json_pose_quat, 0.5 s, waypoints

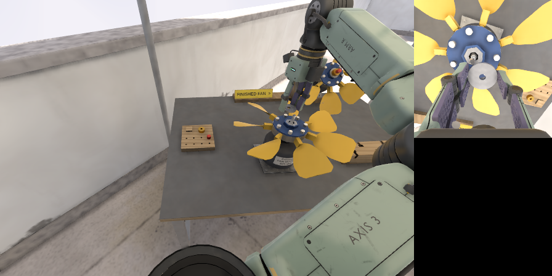R 696 -315 259, 0 1 -100, -28 96 1, 45. Base. Camera 238 -6 559, 72 -5 -69, -7 -100 0
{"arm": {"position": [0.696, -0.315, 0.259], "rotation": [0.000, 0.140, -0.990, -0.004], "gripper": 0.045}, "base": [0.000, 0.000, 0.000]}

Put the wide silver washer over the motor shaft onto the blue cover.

{"arm": {"position": [0.684, -0.338, 0.246], "rotation": [0.001, 0.130, -0.992, -0.001], "gripper": 0.036}}
